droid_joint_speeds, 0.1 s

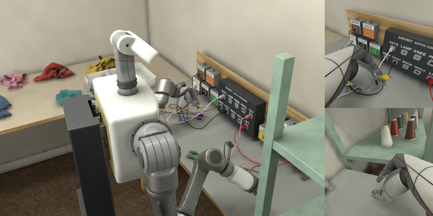R joints 0 5 -43 120 -50 -94 121, 503 -140 923, 68 18 -71, 26 -97 0, 12, tips 15 31 134, 17 71 135, 7 47 80, -11 43 71. L joints -17 62 -11 132 7 -59 119, 502 443 968, 52 -37 -77, -57 -82 1, 1, tips 17 -38 134, 18 -61 136, 7 -49 67, -11 -47 60. Torso joints 789. Base. Camera -159 -1010 1916, 26 81 -52, 94 -33 -4

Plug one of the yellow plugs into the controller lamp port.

[0.02, -0.01, 0.00, 0.03, 0.00, -0.03, -0.03, 0.88, 0.000, 0.000, 0.000, 0.000, 0.000, 0.000, 0.000, 0.000, 0.000, 0.000, 0.000, 0.000, 0.64, -0.27, -0.38, -0.04, -0.27, -1.03, 0.44, 1.00, 0.000, 0.000, 0.000, 0.000, 0.000, 0.000, 0.000, 0.000, 0.000, 0.000, 0.000, 0.000, -0.014, 0.000, 0.000, 0.00]
